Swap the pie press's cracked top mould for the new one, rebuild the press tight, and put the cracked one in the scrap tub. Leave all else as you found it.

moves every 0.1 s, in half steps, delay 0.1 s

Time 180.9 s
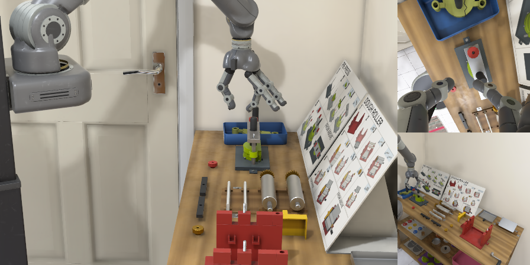C519 R532642744501600500597499474035t500469676i530625657m500528678r470624657e464509709

R480500478499404502500
R479500480499404502500
R477502480500402500500
R479502480500402500500
R480502478499404502500
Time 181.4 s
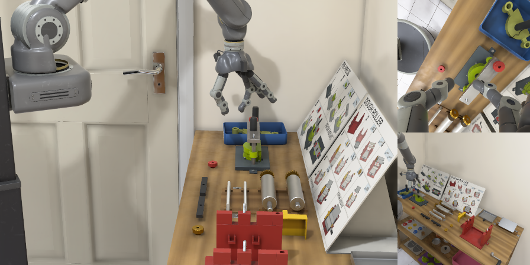C519 R526643738501600500577499564035t500469676i530625657m500528678r470624657e467504697

R480502478499404502500
R480502478500402500500
R479500480500404500500
R479500480499404502500
R481502481499402502500
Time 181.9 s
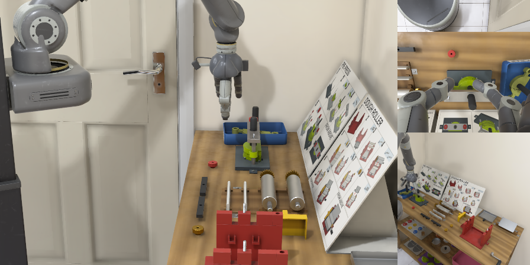C519 R520643733500600500493500600035t500469676i530625657m500528678r470624657e470502686

R480502478500402500500
R480502478500404500500
R479502480500404500500
R479502480500404500500
R479504480500404500500
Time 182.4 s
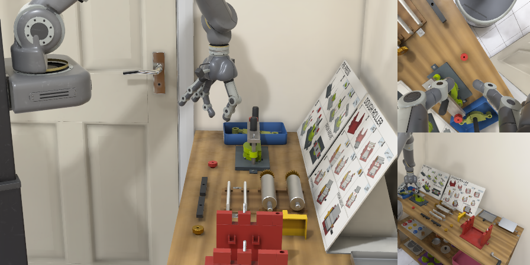C519 R515644727500600500414500552035t500469676i530625657m500528678r470624657e472501675

R483528482500412500500
R484558484500426500500
R492582491499456502500
R496592499500484500500
R498582499
